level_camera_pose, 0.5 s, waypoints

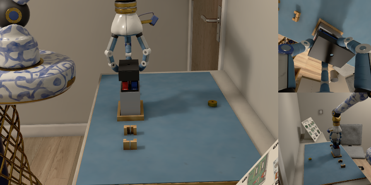R -37 315 989, 1 100 -1, 2 -1 -100, 59, tips 0 -35 146, 34 19 146, -33 20 146. Camera 471, -1 38 93, 100 2 0
R491579497501600499502499400059t500500500i500500500m500500500

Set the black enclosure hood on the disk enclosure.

R491583498502600499502499400045t500508498i484494496m516494496
